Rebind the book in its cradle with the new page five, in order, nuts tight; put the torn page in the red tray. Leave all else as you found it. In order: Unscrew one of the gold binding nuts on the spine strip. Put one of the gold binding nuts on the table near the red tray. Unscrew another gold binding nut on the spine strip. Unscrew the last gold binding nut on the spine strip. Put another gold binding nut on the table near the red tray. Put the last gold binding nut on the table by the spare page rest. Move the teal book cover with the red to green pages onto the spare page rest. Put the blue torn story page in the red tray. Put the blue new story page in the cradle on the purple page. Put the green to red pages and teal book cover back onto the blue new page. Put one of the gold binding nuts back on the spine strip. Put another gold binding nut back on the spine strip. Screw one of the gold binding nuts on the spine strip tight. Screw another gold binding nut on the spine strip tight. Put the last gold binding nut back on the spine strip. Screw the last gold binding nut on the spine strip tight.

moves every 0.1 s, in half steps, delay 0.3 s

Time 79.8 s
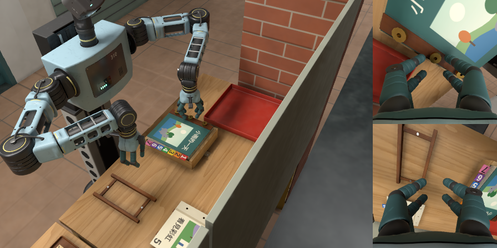C545 R442724428500600500525500597030t519477631i519523631m481523631r481476631e374671393 L493739500500600500402500519034t519525631i519475631m481475631r481525631e504673574

L509502481498638501500t500494500i500505500m500505500r500495500e503496481
L505502482498630501500t500497499i500505499m500505499r500496499
L503500487500590500500t500500501i500503501m500503501r500498501
L500498494499544498500i500503501m500503501r500497501
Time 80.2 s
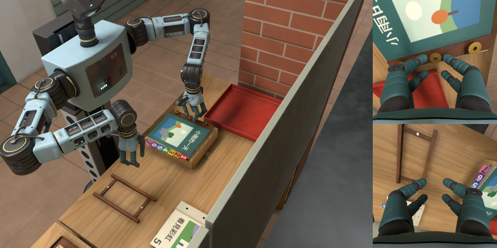C545 R442724428500600500525500597030t519477631i519523631m481523631r481476631e374671393 L496740498500600501443499582025t519521630i519480630m481480630r481521630e504673573

Li500498501m500503501
Lt500501500m500504500r500496500
L499500502500500500500t500497499i500504499r500498499
Lt500492498i500511497m500508497r500492497
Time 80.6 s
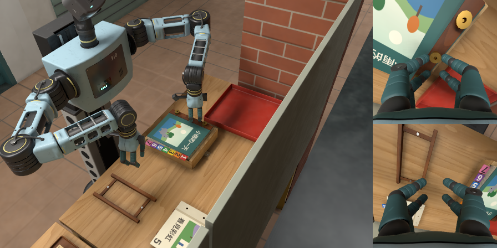C545 R442724428500600500525500597030t519477631i519523631m481523631r481476631e374672393 L497740495500600500501500600020t519519632i519483631m481484631r481517631e505673570

Lt500495500i500505500m500501500r500498500
L499498502500492500500t500498499i500503499m500502499r500499500
L496498509500450500500t500494497i500509496m500506497r500495498
L495500518500404500500t500490496i500516493m500513494r500488495
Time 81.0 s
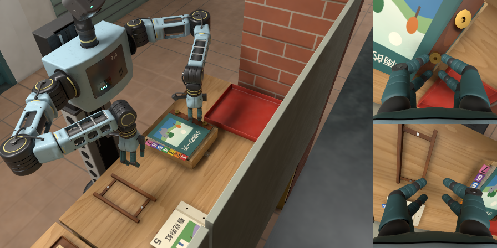C545 R442724428500600500525500597030t519477631i519523631m481523631r481476631e374672393 L497740495500600500501500600017t519517631i519484631m481489631r481513630e505673570

L491498521500372500500t500490496i500516493r500488495
L487498520500362500500t500490496i500516493m500509496e496496518
L482498517500358500500
L479498514500358500500
